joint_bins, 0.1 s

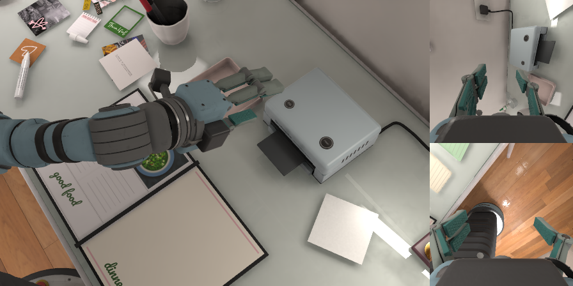R joints 32 0 77 0 -109 0, 454 -212 161, 0 0 -100, 0 -100 0, 120. L joints 17 17 101 -23 -75 -46, 511 430 275, 59 60 -53, -38 -38 -85, 59. Torso joints 444. Camera 543 89 848, -13 42 -90, 99 16 -7

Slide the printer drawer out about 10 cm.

128 128 127 128 129 128 255 128 128 127 128 129 129 126 128
